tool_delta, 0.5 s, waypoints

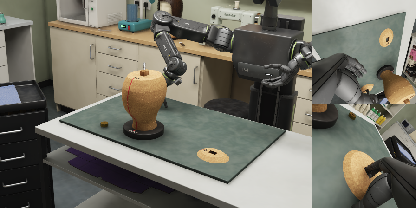R 12 706 1796, 2 100 0, -99 2 -15, 81, tips 13 -11 103, 17 90 104, 3 75 105, -8 33 55, -18 33 50. L 406 460 1496, -99 0 10, 0 -100 0, 46, tips 13 -10 104, 17 -68 105, 3 -69 106, -10 -69 102, -23 -70 92. Base. Camera 1591, 1 36 93, 100 -2 0

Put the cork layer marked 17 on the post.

R500500501500500500492t500500501i503494502m500488500r500500500l500499500 L500500500t500501500m500500500l500500500
